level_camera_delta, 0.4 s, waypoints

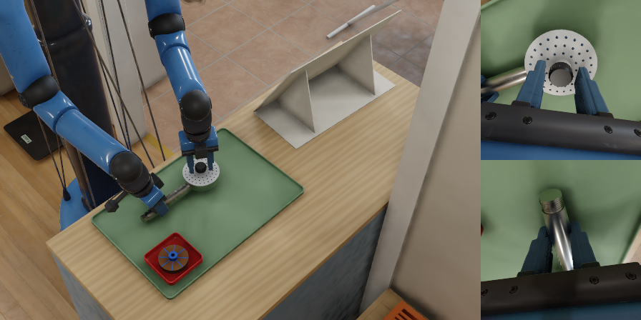R -227 1355 1010, 22 95 21, -69 0 72, 27. L -119 1312 1114, 0 100 0, 98 0 21, 40. Base. Camera 1379, -1 76 65, 100 1 0

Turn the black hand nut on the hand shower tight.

R500500500500500499473 L500501500500486500460 B500500500
